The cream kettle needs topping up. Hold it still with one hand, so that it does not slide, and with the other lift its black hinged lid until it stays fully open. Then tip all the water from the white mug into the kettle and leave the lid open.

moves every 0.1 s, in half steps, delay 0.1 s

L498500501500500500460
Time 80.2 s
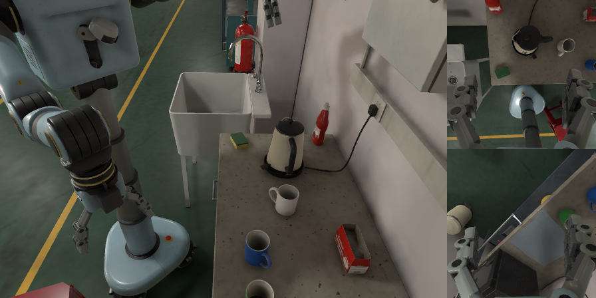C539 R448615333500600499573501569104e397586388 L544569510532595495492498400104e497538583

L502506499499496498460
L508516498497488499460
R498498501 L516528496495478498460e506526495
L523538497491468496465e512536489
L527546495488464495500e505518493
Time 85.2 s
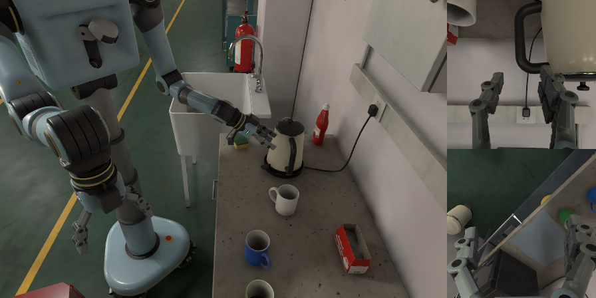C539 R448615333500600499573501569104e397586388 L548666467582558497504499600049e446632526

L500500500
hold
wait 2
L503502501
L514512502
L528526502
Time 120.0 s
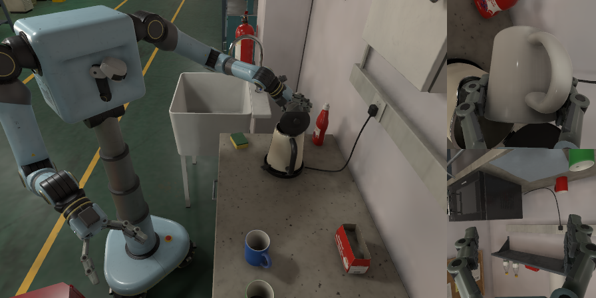C539 R443649337569547445562500578104e353659418 L582658507575566500561431461078e489625569

L493482495523500475500
L492482493523500475500
L492480493525500474500
L492472493527500470500
L492466493527500470500
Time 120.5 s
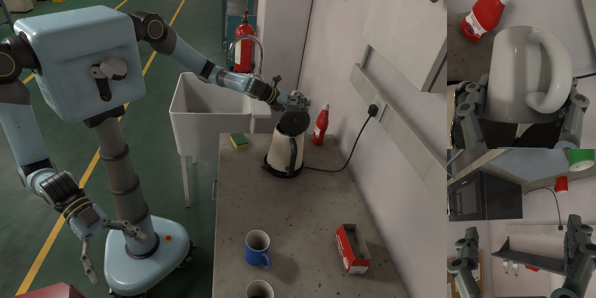C539 R443649337569547445562500578104e353659418 L581654506587547512546429446078e483636562

L489462492527500470500
L490460494525500474500
L490462494521500476500
L494466496515500481500
L495474496512500487500
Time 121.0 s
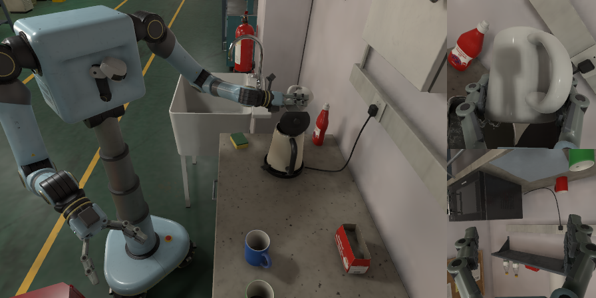C539 R443649337569547445562500578104e353659418 L579645504595523519530433432078e477645556

L496484497
hold
hold
L501498502
hold
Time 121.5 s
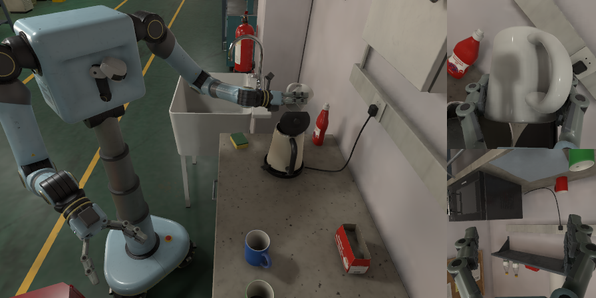C539 R443649337569547445562500578104e353659418 L578643504596519520527435429078e476646555

hold
hold
hold
hold
L501510502496500505500
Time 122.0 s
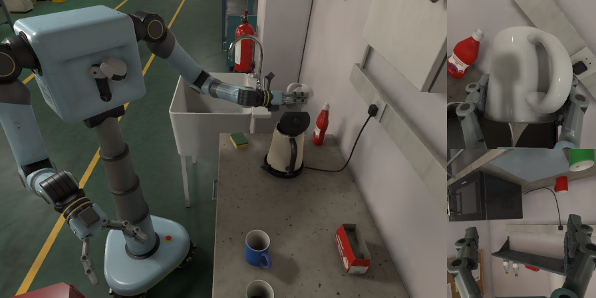C539 R443649337569547445562500578104e353659418 L578643504596519520527435429078e476646555

L502522504489500510500
L505536506481500519500
L506540508477500525500
L507538510474500529500
L506534508473500530500
